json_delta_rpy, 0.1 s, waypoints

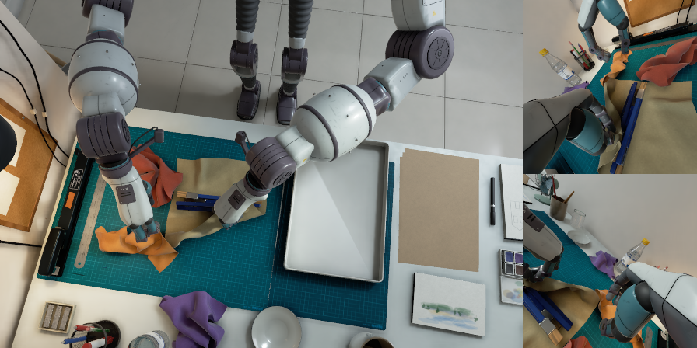R 782 -204 114, 1 0 -100, 95 30 1, 40, tips 21 28 153, 29 88 154, 6 88 155. L 726 -4 42, -8 7 -99, -78 62 11, 0, tips 21 -56 150, 30 -71 154, 6 -66 152. Base. Camera 924 78 1038, -29 -3 -96, -14 99 1

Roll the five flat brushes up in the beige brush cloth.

{"right": {"position": {"x": 0.0, "y": 0.2, "z": -0.6}, "rotation": {"roll": -0.1, "pitch": 0.1, "yaw": -0.3}, "thumb": {"thumb_x": 0.2, "thumb_y": 0.4, "thumb_z": 0.1}, "index": {"index_x": 0.0, "index_y": -0.6, "index_z": 0.0}, "middle": {"middle_x": 0.0, "middle_y": -0.4, "middle_z": 0.0}}, "left": {"position": {"x": 0.0, "y": 0.0, "z": 10.0}, "rotation": {"roll": 0.3, "pitch": 0.2, "yaw": 0.0}, "thumb": {"thumb_x": 3.6, "thumb_y": -18.1, "thumb_z": -7.8}, "index": {"index_x": -0.5, "index_y": 19.1, "index_z": -7.0}, "middle": {"middle_x": 0.0, "middle_y": 4.0, "middle_z": -2.0}}, "base": {"forward": -0.1, "left": 0.1, "turn_left": 0.0}}
